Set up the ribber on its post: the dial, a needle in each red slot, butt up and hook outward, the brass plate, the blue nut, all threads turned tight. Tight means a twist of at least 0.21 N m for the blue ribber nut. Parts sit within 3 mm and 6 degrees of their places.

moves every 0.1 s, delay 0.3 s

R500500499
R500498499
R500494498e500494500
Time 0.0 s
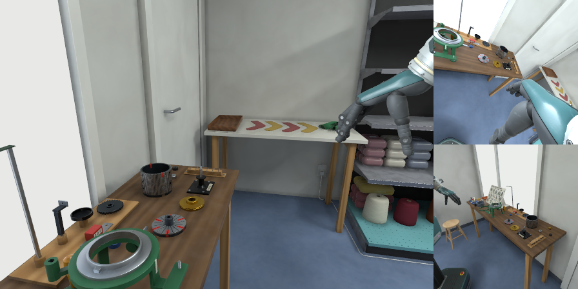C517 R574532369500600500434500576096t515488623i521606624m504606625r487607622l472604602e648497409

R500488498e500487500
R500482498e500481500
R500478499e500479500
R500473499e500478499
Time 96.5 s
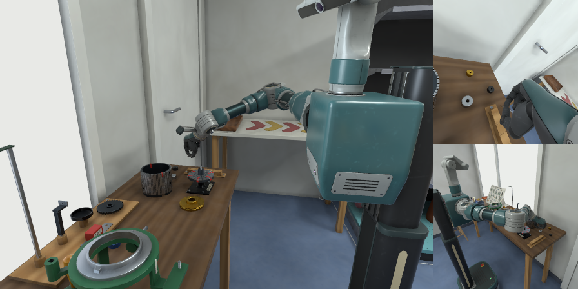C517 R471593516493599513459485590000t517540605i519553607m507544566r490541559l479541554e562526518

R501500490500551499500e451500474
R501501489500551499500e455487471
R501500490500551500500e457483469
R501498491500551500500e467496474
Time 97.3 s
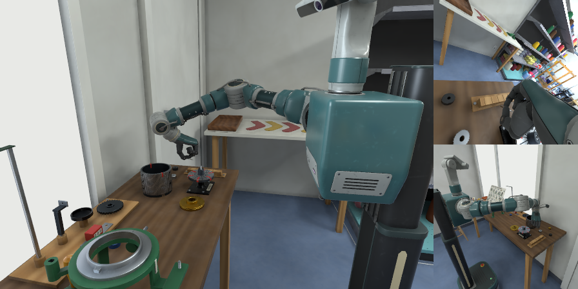C517 R471593508513599507585485550000t517540605i519553607m507544566r490541559l479541554e522522500

R502499490500550501500e498508498
R503499491500550501500e507510509
R504499491500551501500e518507519
R504499491500551501500e528502526
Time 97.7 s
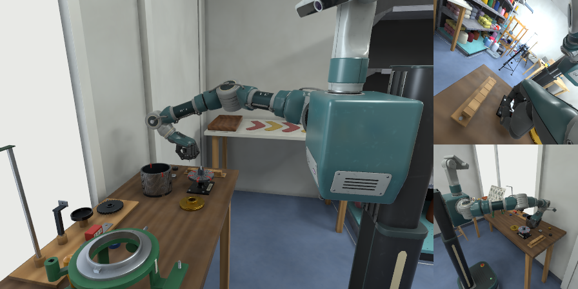C517 R472593504514599498597486479000t517540605i519553607m507544566r490541559l479541554e515523493

R504499490500551501500e539497531
R504498489500551501500
R504499489500551501500e555501534
R504498489500551501500
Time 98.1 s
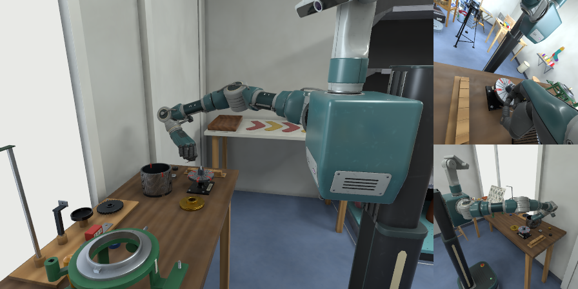C517 R472593501508599490558487420000t517540605i519553607m507544566r490541559l479541554e522524500

R504498489500551501500
R503498488501550501500
R503500489501547501500e558508514
R503501489501542501500
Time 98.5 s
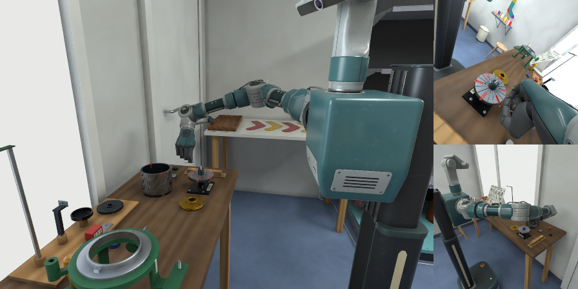C517 R473593497500599488489488401000t517540605i519553607m507544566r490541559l479541554e544523513

R502504492500530501500
R501505494500517501500
R501504497500507501500
R501501498
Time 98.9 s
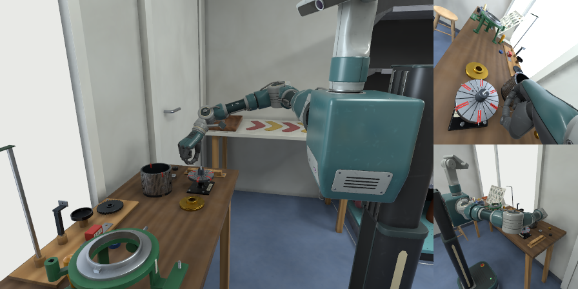C517 R474594494494599492432490427000t517540605i519553607m507544566r490541559l479541554e567525519

Rt501502499
hold
hold
hold
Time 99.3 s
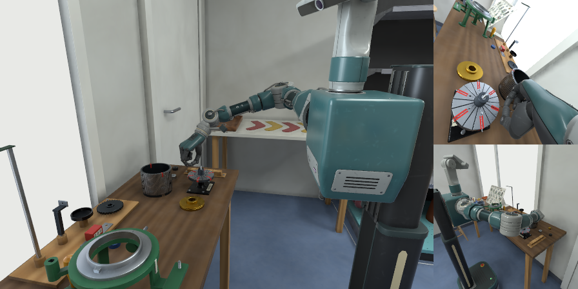C517 R473595493492599492426489434000t517540605i519553607m507544566r490541559l479541554e571526520

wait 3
R504500496
R508502494
R513504491501499501500
R516507489
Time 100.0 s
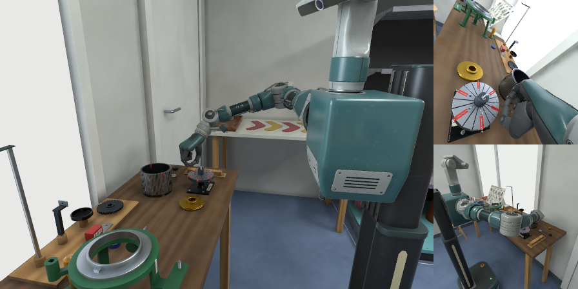C517 R474595493492599492426489434000t518540605i519553607m507544566r490541559l479541554e571526520

R513507491
R507506495
R503503497
hold
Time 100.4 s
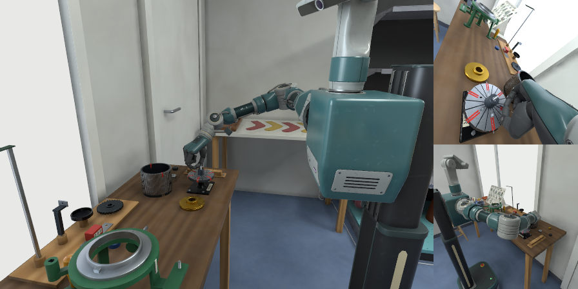C517 R479598489491599493427489433000t518540605i519553607m507544566r490541559l479541554e575527520

R501500499
R501500500
R501500499
R500500497
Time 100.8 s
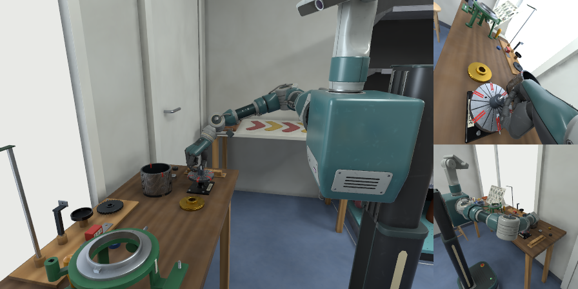C517 R480599489491599493426489433000t518540605i519553607m507544566r490541559l479541554e576527520

R499500496
hold
hold
R502500500
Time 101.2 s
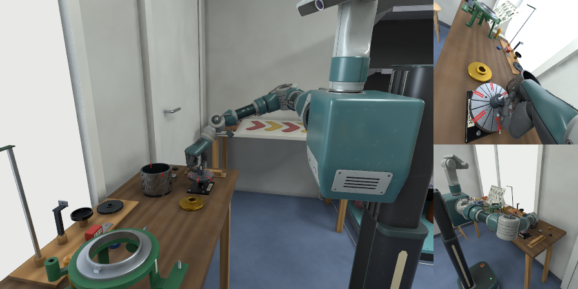C517 R479600489491599493426489433000t518540605i519553607m507544566r490541559l479541554e576527520

hold
R502500500
hold
R500500498
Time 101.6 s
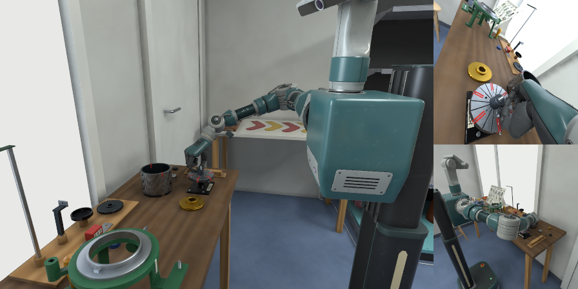C517 R479600489491599493426489433000t518540605i519553607m507544566r490541559l479541554e575527520

hold
R500500497
hold
R502500499
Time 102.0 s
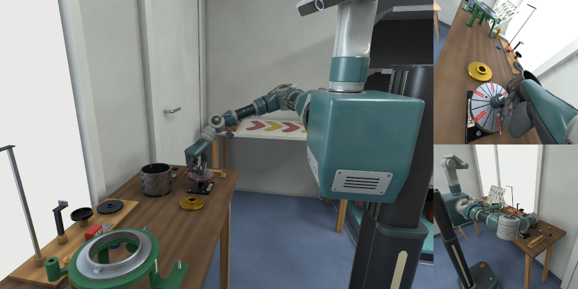C517 R479600488491599493427489433000t518540605i519553607m507544566r490541559l479541554e575527520

hold
R502499500
hold
R501500499
